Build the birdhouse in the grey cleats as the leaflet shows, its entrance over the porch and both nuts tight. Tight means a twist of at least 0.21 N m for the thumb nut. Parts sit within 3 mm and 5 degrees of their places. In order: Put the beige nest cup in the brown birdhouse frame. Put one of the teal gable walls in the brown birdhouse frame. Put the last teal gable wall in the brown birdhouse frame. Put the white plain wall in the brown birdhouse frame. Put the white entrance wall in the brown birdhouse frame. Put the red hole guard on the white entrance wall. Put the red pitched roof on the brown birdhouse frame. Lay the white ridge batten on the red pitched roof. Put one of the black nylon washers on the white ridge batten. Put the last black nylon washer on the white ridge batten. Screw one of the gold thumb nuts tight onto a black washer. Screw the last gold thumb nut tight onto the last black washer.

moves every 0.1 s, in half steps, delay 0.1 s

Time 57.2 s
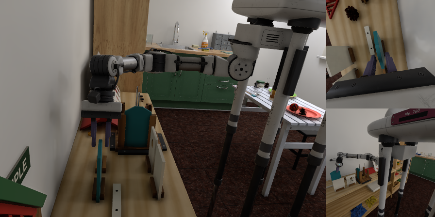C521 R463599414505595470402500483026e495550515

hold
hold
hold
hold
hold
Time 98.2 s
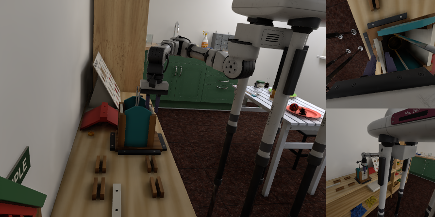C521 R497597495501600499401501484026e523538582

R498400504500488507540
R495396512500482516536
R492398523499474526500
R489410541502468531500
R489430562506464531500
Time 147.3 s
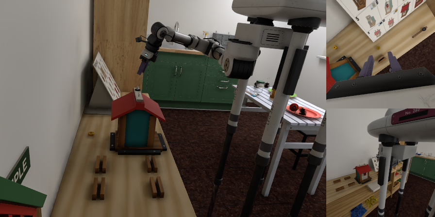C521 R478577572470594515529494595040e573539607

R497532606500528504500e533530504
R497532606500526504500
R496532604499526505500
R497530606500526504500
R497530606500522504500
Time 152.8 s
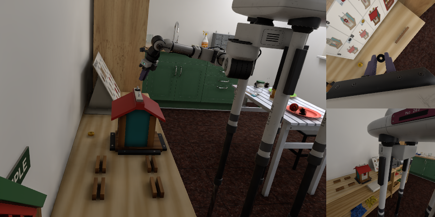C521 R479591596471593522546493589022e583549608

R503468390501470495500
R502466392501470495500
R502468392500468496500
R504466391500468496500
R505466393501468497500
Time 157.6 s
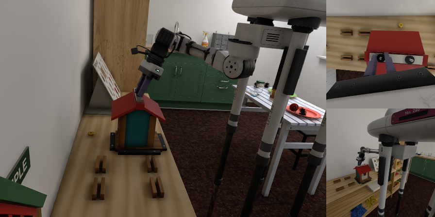C521 R483578482466593484458500591022e521534580

hold
R501500502500500500515
hold
hold
hold
hold
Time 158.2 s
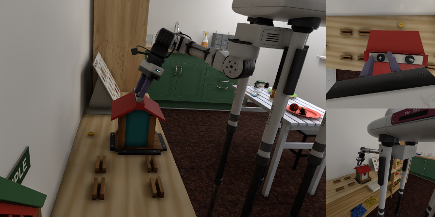C521 R483578482466593484458500591037e521534580

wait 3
R500470500500500500508
R500438500502496499500
R500414504507486500500
R498402513513478499500
R495402528519472501500
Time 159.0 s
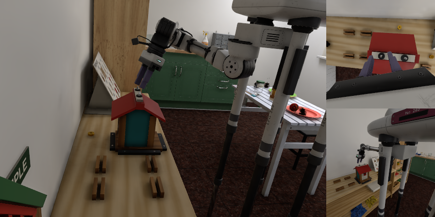C521 R483566482467593485454498589045e521528579

R492416546520468502500e516468504
R487450565523464503500
R484486581524462505500
R483520591526454506500
R482546593531444505500
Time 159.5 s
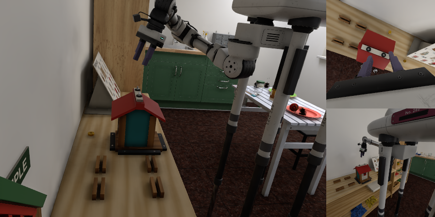C521 R480549499468595493426480565045e530523586

R482562589533436504500
R482566584533430504500
R484568581533428502500
R486566580535426501500
R485566578534426499500
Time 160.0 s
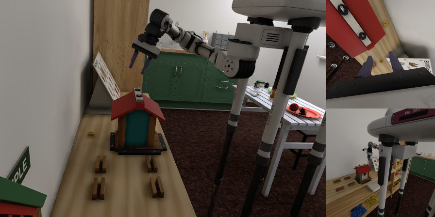C521 R476564521468595501406468508045e540534595

R485566578534426499500
R483568579533426497500
R484570581532428495500
R485574578529434495500
R487578574525440490500
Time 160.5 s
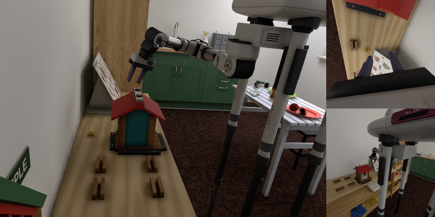C521 R471583543468594507425479437045e554543602

R490582571514446480500e523528508
R492584567506452471500e505528501
R496590558501458465500e488528495
R498594548496462465500
R498586533496470472500
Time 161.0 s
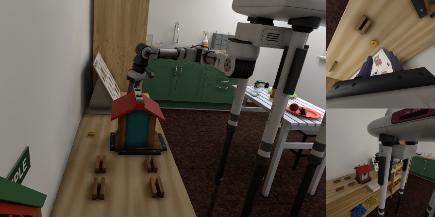C521 R469607562485599504462498407045e557550604

R499572519497478483500
R501552506500488493500
R501534502501496497500
R500518500
R500510500
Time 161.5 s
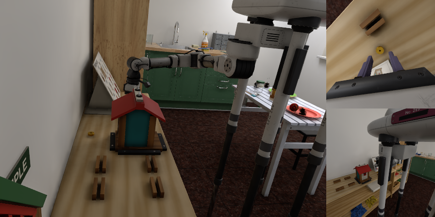C521 R469624567500600500479500402045e553556601

hold
hold
hold
R503512501
R505526501499498503500
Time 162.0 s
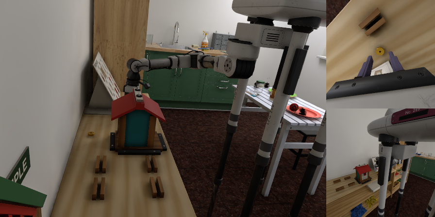C521 R470626567500600500479500402045e553557601

R504532500
R503528498500500500500
R502526499
R500524500
R500516500
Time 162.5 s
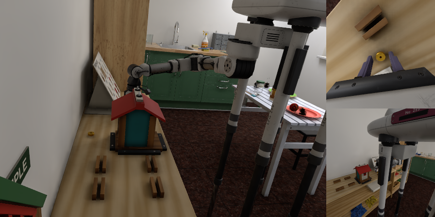C521 R471634567500600500479500402045e554560601

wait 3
R500500500500500500460
R500500500500500500460
R500500500500500500460
hold
hold
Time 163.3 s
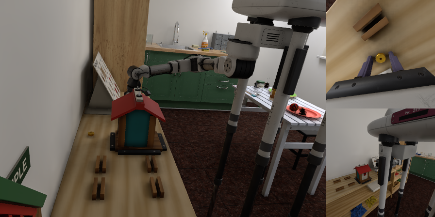C521 R471635567500600500479500402041e554561601

R500500500500500500466
hold
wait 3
R499470498501498502500e505490504
R499440494503496505500e509478508
R501420481506494515500
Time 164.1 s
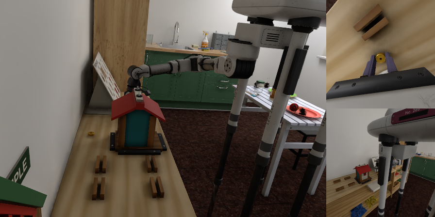C521 R470631566498600501480500402027e555559602

R502408467509492523500
R502406455511490531500
R502410448512488532500
R503414441511484526500e507470505
R505416437507482519500
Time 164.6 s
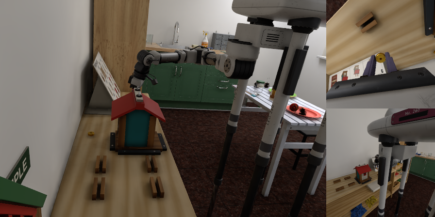C521 R470609557476597508488505401027e559549604

R508420433503480510500
R510424429503478501500
R511424427503476498500
R511424427501476497500
R514426427499478494500
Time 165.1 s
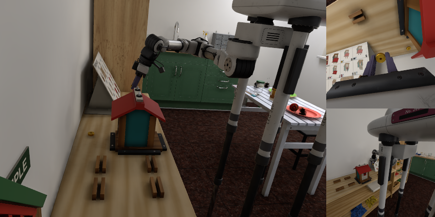C521 R472586538467594506507509401027e553538602

R515428426500480488500
R516430424500482479500e433460456
R518434423499484470500e424462445
R518442420499488466500e426458439
R519456422500490468500
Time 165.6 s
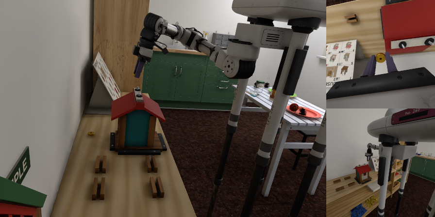C521 R477567517481598500526505404027e537527592

R517486437500492477500
R510516457499494487500
R505532476
R501536490501498497500
R501534497
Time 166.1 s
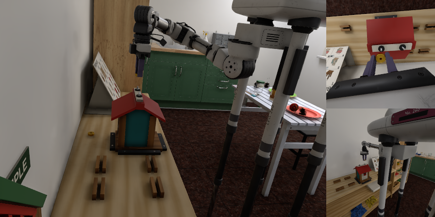C521 R480565502499600500533500406027e524523581

R500530500
R500520500
R500512500
hold
hold
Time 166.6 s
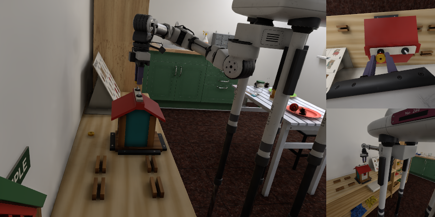C521 R480571502500600500533500406027e524526581

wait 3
R502502499
R503504501
R503506501
R500508500
R500508500
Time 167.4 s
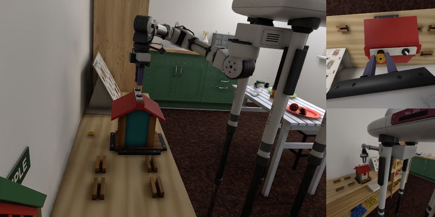C521 R481572502500600500533500406027e524527581

R500508500
R500510500
R500512500
R500512500
R500510500
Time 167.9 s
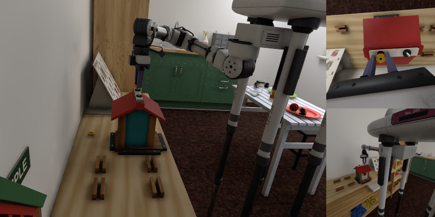C521 R481575502500600500533500406027e524528581

hold
hold
R502502499500550500500
R502502499499598498500
R502502499499616498500
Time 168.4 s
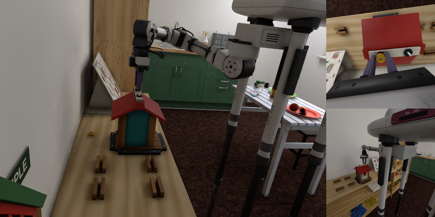C521 R481576502500600500519500402027e524528582

R502502499499618498500
R502502499499618498500
R502502499497618499500
R502502499497618499500
R502502499499618498500
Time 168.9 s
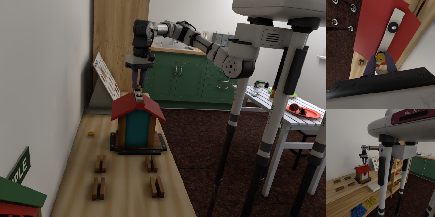C521 R480576502500600500421500438027e526519581

R502502499499618498500e503488498
R502502499499618498500e501500502
R503502501499618498500e499508503
R503502501499618498500e501502502
R503502501499616498500e501500502
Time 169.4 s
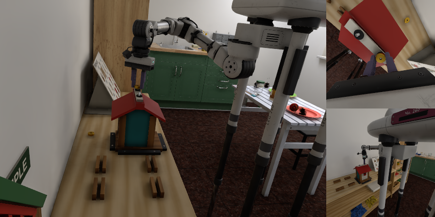C521 R480576502499600501410499543027e527515580

R503502501497616499500e499506503
R503502501496618498500e501502502
R503502501498618497500e499508503
R503502501498618497500
R504502500499618498500e501500502
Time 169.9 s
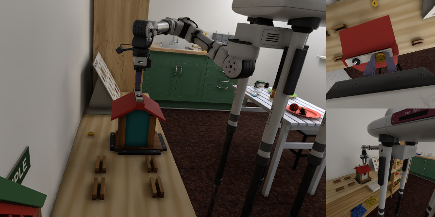C521 R480576502499600500498500600027e527516580

R504502500499618498500e499506503
R503502498499618498500e501500502
R503500498499618498500e499506503
R503500498497614499500
R503500498497598499500
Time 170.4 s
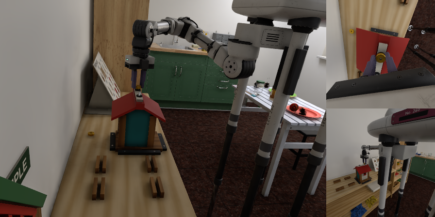C521 R480576502499600501589500545027e527515580

R503502498499574498500
R503500498499542498500
hold
hold
hold
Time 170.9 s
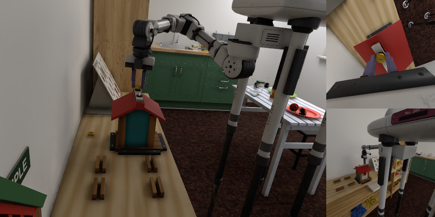C521 R480576503499600500600501490027e529510579

R502502499499500498510
R502502499499500498509
hold
R501500497
R499498498500472500500
R500498500501424502500e492532509
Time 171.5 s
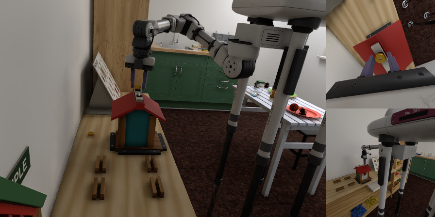C521 R480577502500600500599500490036e529511579

R500500500499394503500
R500502500500384500500
R500500500501382502500
R500500500501382502500
R500500500501382502500
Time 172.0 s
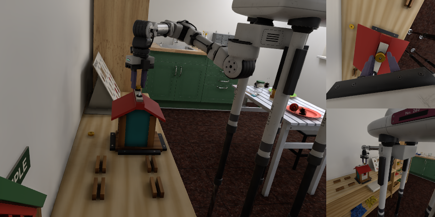C521 R481576502500600500568500573036e526520581

R500500500501382502500
R500500500501382502500e491534501
R500500500501382502500
R498500501503382501500
R498498501501382502500
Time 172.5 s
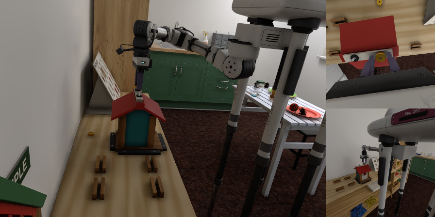C521 R481577502500600500464500593036e524529582

R499500498500382500500
R502502499501382502500e499500498
R500500500501384502500
R500498500501384502500
R499500498501382502500e497508499
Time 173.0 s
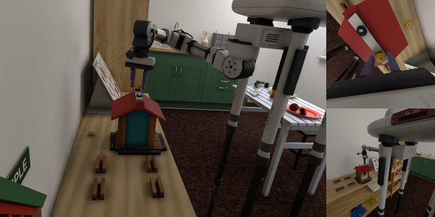C521 R480576502500600500400500509036e523532582

R500502500503382501500e502484499
R501500502503382501500
R500500500500382500500
R499502498500382500500e503492501
R500500500501382502500e504480500
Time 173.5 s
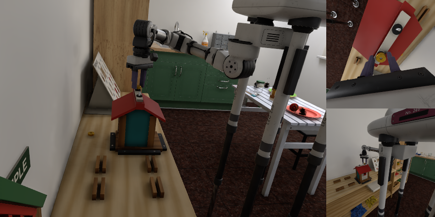C521 R481576502500600500448500415036e522534581

R500498500501382502500
R500500500501382502500
R500502500501392502500
R500500500503412501500
R500500500502442499500
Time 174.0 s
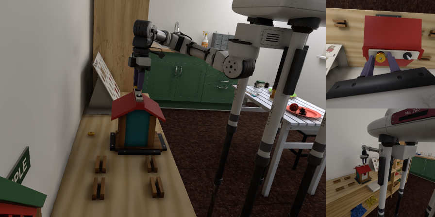C521 R480577502499600500551500414036e522535581

R500500500500474500500
R500500500
hold
hold
R500500500500500500464
hold
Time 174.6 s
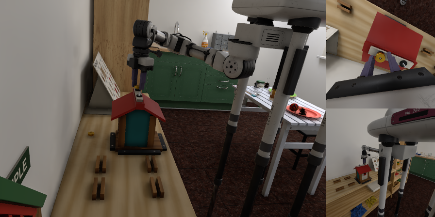C521 R480576502500600500572500431036e522536581

hold
hold
hold
hold
R500500500500526500500
R500500500499574498500
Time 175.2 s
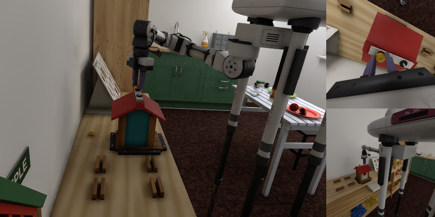C521 R480576502500600500570500429026e522536581

R500500500499606498500
R502500499499616498500
R502500499499618498500
R502500499497618499500
R502500499497618499500
